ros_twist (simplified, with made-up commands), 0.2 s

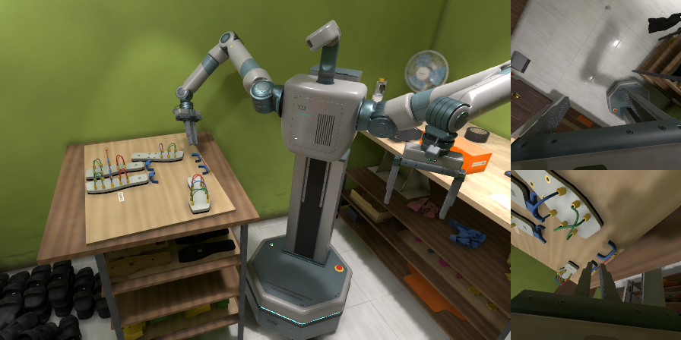R 78 -605 101, 45 47 -76, -88 36 -31, 18. L 472 381 319, 0 0 -100, 0 -100 0, 128. Base. Camera 1315 275 833, -79 -34 -51, -42 91 4

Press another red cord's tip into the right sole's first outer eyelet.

right_twist: {linear: {x: -0.003, y: 0.046, z: -0.023}, angular: {x: 0.44, y: 0.33, z: -0.50}}
right_gripper: {position: 0.018}
left_twist: {linear: {x: 0.000, y: 0.000, z: 0.000}, angular: {x: 0.00, y: 0.00, z: 0.00}}
left_gripper: {position: 0.128}
cmd_vel: {linear: {x: 0.000, y: 0.000}, angular: {z: 0.00}}
